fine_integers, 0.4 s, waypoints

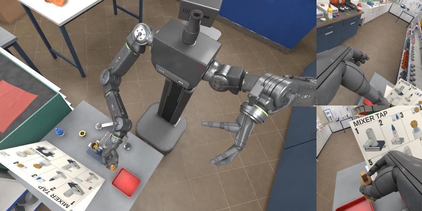R 613 2 177, 48 67 -57, 81 -59 0, 10, tips 12 23 104, 13 55 105, 5 38 53, -9 36 47, -19 35 43. L 449 257 628, 50 -68 -54, -71 -68 21, 81, tips 13 10 103, 18 -89 104, 3 -89 105, -11 -90 102, -24 -88 86. Base. Camera 654 175 1049, -45 -18 -88, -55 83 11
61250,171,17700,-21958,-11172,-11405,1040,1210,2340,10437,1257,5474,10498,530,3807,5282,-861,3615,4696,-1854,3498,4302,44890,25652,62837,22238,-8038,10739,8060,1265,1029,10332,1775,-8899,10427,335,-8947,10526,-1057,-9014,10208,-2363,-8787,8575,0,0,0

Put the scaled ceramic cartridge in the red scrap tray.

62734,8572,12135,-21161,-12126,-10979,0,1334,3540,10119,1432,4241,10138,526,3798,5335,-871,3654,4731,-1807,3517,4379,44897,25698,62813,22243,-8055,10728,8060,1265,1029,10332,1775,-8898,10427,335,-8947,10526,-1057,-9014,10208,-2363,-8786,8575,-11,10,1
